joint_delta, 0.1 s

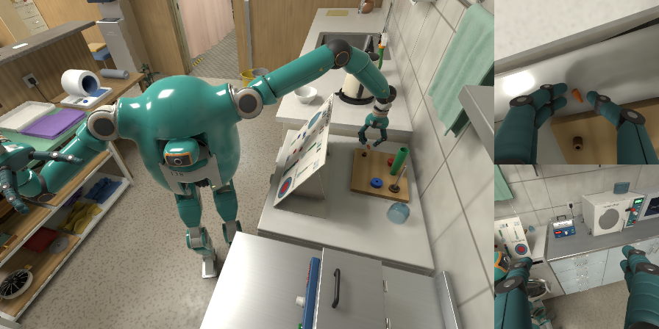R joints 29 55 48 131 -69 93 -87, 330 -278 372, 54 76 -37, 80 -60 -6, 126, tips 0 -75 146, 12 74 147, -12 74 147. L joints 37 119 -118 71 -2 46 -47, 4 779 28, 0 1 -100, 72 70 1, 28, tips 0 23 146, 12 -22 147, -12 -22 147. Torso joints 478. Base. Camera 791 148 777, -71 6 -70, 15 99 -7

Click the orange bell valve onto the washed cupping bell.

L490496503499509499553501t500500500i500500499m500500500 B500500500
